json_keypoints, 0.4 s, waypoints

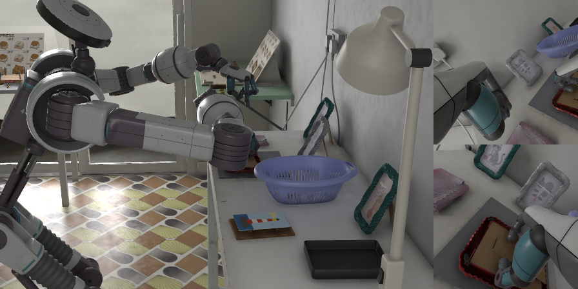R 684 25 22, 0 1 -100, 98 -19 0, 26, tips 24 26 134, 25 91 135, 9 54 93. L 772 209 176, 25 -22 -94, -70 63 -33, 0, tips 30 -54 100, 26 -60 154, 8 -55 93. Base. Camera 27 -1961 827, 26 90 -34, 96 -27 0
{"right": {"points": [683.8, 24.0, 142.1, 661.7, 29.2, 22.1, 706.6, 20.5, 22.2], "thumb": [23.9, 26.2, 133.6], "index": [24.8, 90.6, 135.0], "middle": [8.6, 54.2, 93.2]}, "left": {"points": [742.1, 235.6, 289.4, 765.1, 215.3, 172.9, 779.0, 202.7, 179.6], "thumb": [29.9, -54.1, 99.9], "index": [25.8, -59.6, 153.6], "middle": [8.3, -54.5, 93.0]}, "base": [0.0, 0.0, 0.000]}

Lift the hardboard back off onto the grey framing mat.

{"right": {"points": [684.3, 24.0, 139.6, 665.9, 28.3, 19.6, 702.6, 21.2, 19.5], "thumb": [23.9, 32.9, 133.5], "index": [25.3, 83.8, 135.7], "middle": [8.6, 54.2, 92.6]}, "left": {"points": [742.7, 235.8, 289.1, 765.6, 215.5, 172.7, 779.5, 202.8, 179.3], "thumb": [30.5, -54.5, 100.3], "index": [25.6, -59.7, 153.9], "middle": [8.3, -54.5, 92.9]}, "base": [0.3, 0.2, 0.000]}
